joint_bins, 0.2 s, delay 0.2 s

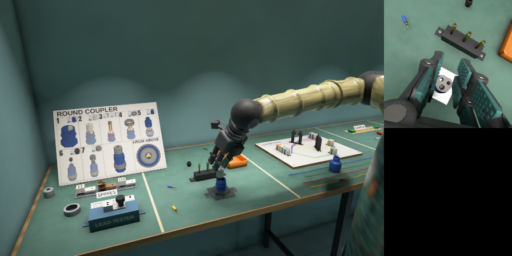R joints 95 59 81 131 57 81 84, 670 -222 119, 52 -8 -85, -14 -99 1, 25. Torso joints 587. Camera 127 358 496, 72 -62 -31, -65 -76 -2

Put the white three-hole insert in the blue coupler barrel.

127 128 127 128 126 125 127 2 128
